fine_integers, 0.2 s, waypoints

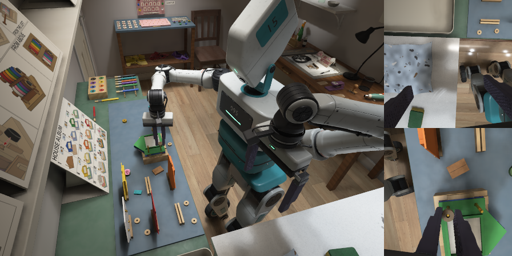R 386 -210 118, -1 0 -100, 91 -42 -1, 21. L 287 334 403, 0 0 -100, 0 -100 0, 128. Base. Camera 634 570 912, -36 -67 -65, -89 45 3
38553,-20951,11839,-26475,-16858,78,2069,28682,33406,40313,-31416,-7,-9,12800,0,0,0

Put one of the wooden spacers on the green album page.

38568,-20934,11700,-26477,-16861,57,22,28685,33409,40311,-31416,-7,-8,12800,1,2,1
